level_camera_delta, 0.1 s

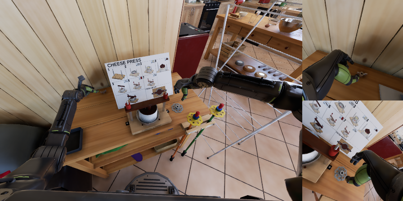R 167 451 434, 2 100 0, -34 0 94, 47, tips 15 16 124, 24 78 125, 7 78 126, -10 40 66, -21 39 60. L -405 536 571, 42 70 58, 81 1 -59, 24, tips 15 -19 124, 15 -74 126, 6 -43 74, -10 -40 66, -21 -39 59. Base. Head 2 49. Camera 603, 0 75 66, 100 0 0

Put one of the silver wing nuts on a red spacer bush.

R500500500500500500501t500500500i500500500m500500500r500500500l500500500 L510511509500507500492t500493499i500507499m500500499r500499499l500499499 B500500500 E499500
